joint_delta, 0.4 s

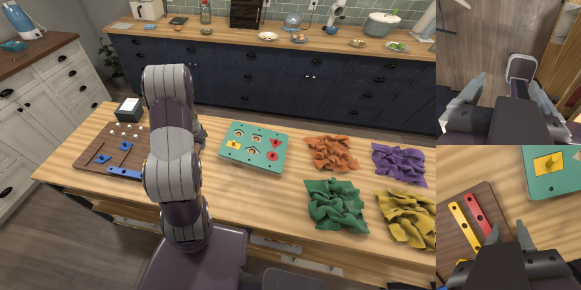R joints 73 11 33 106 -19 21 47, 147 -555 119, -5 -21 -98, -98 22 1, 36. L joints 10 -1 16 129 0 36 -10, 316 231 186, 0 0 -100, 0 -100 0, 94. Torso joints 722. Base. Head -78 51. Camera -43 -75 752, 13 -61 -78, -98 -21 0

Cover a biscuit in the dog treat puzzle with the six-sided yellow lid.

R328494519478473532657500 L501501500499501500498500 B500500500
